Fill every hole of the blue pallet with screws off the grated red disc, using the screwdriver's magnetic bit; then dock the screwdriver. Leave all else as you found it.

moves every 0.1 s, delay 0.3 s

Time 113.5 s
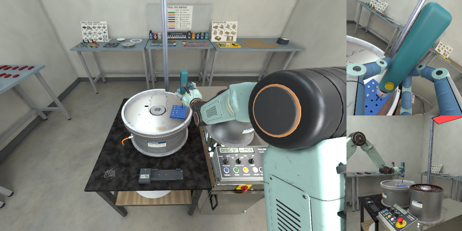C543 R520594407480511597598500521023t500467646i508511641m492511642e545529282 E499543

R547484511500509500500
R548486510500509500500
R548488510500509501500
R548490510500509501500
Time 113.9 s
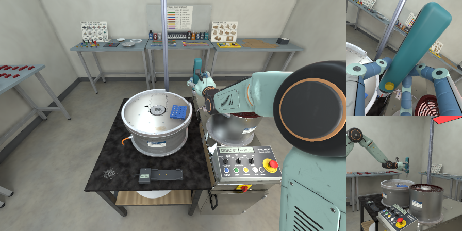C543 R538584410490511599599500510023t500467646i508511641m492511642e550526278 E499543

R548492510500509500500
R548495510500508500500
R549497511500508500500
R549498511500508500500
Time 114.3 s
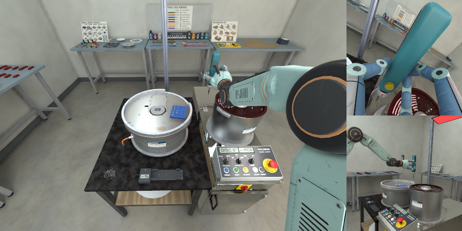C543 R559579415503512599600500497023t500467646i508511641m492511642e554527279 E499543

R548498510500508500500
R549499510501508500500
R549499510501508500500
R549500510500508500500
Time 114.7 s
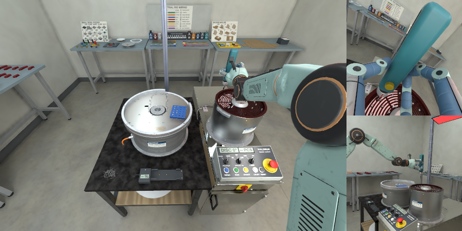C543 R581578420514512598599500486023t500467646i508511641m492511642e559530284 E499543

R547502510500507500500
R539511508500505500500
R529520506500504500500
R515521503
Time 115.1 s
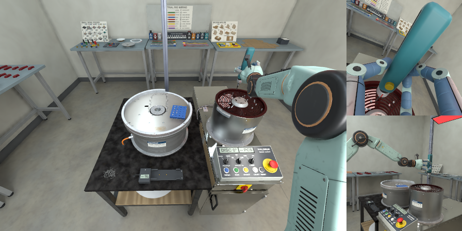C543 R603578424525512596597500474023t500467646i508511641m492511642e566536289 E499543

R503517501
R499509499
hold
hold
